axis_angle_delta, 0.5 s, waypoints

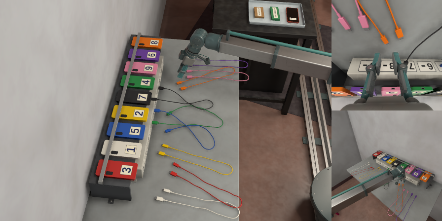R 996 -220 79, 34 3 -94, -8 100 0, 25. Base. Camera 903 1226 1434, 8 -66 -75, -99 -11 0

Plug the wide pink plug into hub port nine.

position: -5.2 -5.7 0.0; rotation: 0.02 -0.05 1.00 2.6
base: 0.0 0.0 0.0
